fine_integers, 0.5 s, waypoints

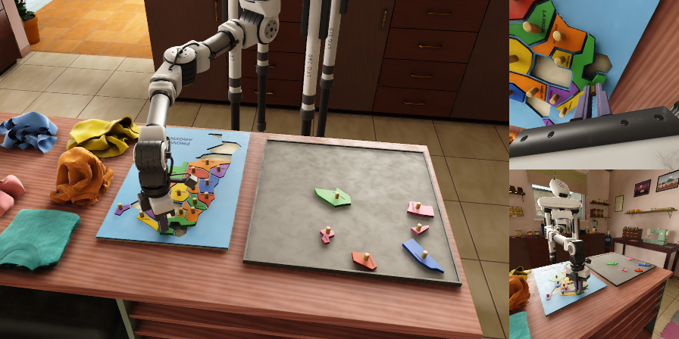R 928 43 815, 0 -1 -100, 63 77 0, 9. Base. Camera 1524 566 1631, -70 -32 -64, -41 91 1
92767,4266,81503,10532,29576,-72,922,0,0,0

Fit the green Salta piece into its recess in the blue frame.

92770,4271,81101,10532,29568,-65,2822,-11,-9,0
